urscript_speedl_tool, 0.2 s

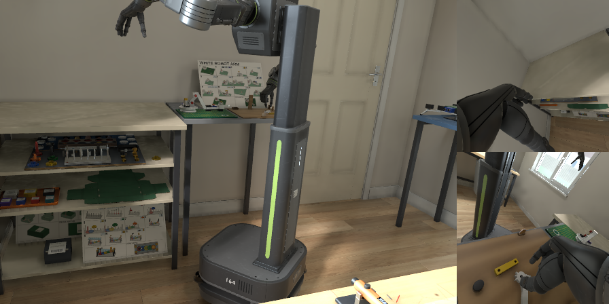R 252 355 2140, 10 99 -13, -68 -2 -73, 16, tips 13 19 105, 13 59 106, 6 36 62, -9 34 55, -18 33 50. L -343 9 1435, 0 100 0, 87 0 -50, 81, tips 13 10 103, 18 -89 104, 3 -90 105, -11 -90 102, -24 -88 86. Base. Camera 1205, 2 29 96, 100 -6 0

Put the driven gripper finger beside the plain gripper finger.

speedl(in_tool([0.003, -0.004, 0.020, 0.01, 0.01, -0.02]), a=5) # right
rq_move(205) # right
set_thumb([0.000, 0.000, 0.000]) # right
set_index([0.000, 0.000, 0.000]) # right
set_middle([0.000, 0.000, 0.000]) # right
set_ring([0.000, 0.000, 0.000]) # right
set_little([0.000, 0.000, 0.000]) # right
speedl(in_tool([0.000, 0.000, 0.000, 0.00, 0.00, 0.00]), a=5) # left
rq_move(0) # left
set_thumb([0.000, 0.000, 0.000]) # left
set_index([0.000, 0.000, 0.000]) # left
set_middle([0.000, 0.000, 0.000]) # left
set_ring([0.000, 0.000, 0.000]) # left
set_little([0.000, 0.000, 0.000]) # left
set_base([0.000, 0.000, 0.00])
